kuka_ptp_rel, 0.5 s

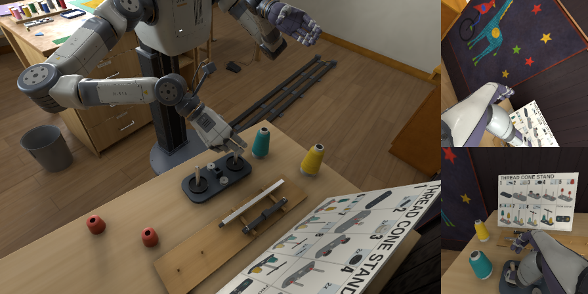R joints 38 70 -43 118 52 -48 82, 564 -261 125, 22 58 -79, 94 -35 1, 41, tips 15 20 124, 23 76 125, 6 76 125, -10 40 66, -21 39 60. L joints 46 20 -40 134 2 -85 140, 544 23 348, 62 -78 -2, -76 -61 22, 96, tips 15 12 123, 21 -106 124, 4 -106 125, -13 -107 122, -28 -104 102. Torso joints 661. Base. Camera 837 -660 601, -44 53 -73, 76 65 2

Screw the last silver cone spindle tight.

R: PTP_REL {A1 -4.50, A2 2.40, A3 0.93, A4 -1.65, A5 3.59, A6 11.40, A7 0.47}
R: GRIP(38.3)
R: SET_thumb({thumb_x 0.6, thumb_y -1.3, thumb_z -0.5})
R: SET_index({index_x 0.0, index_y -2.5, index_z 0.7})
R: SET_middle({middle_x 0.0, middle_y -2.8, middle_z 0.2})
R: SET_ring({ring_x 0.1, ring_y -0.1, ring_z -0.3})
R: SET_little({little_x -0.1, little_y 0.0, little_z -0.1})
